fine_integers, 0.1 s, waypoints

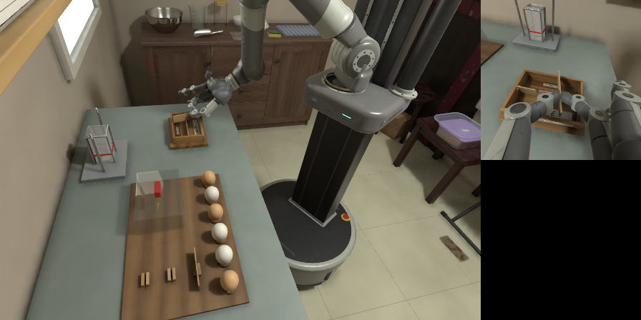R 415 -390 78, 75 -34 -57, -38 -92 6, 0, tips 0 -13 175, 30 103 174, 0 9 177, -30 103 174. Base. Camera 940 376 676, -54 -50 -67, -73 68 7
41472,-38996,7844,25545,-4602,13195,0,0,-1280,17511,3034,10278,17354,0,868,17736,-3034,10261,17364,0,0,0

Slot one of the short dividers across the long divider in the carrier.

41618,-38700,6797,24858,-6029,12776,20,0,-698,17294,3034,10775,17013,0,-93,17267,-3034,10767,17016,51,0,3
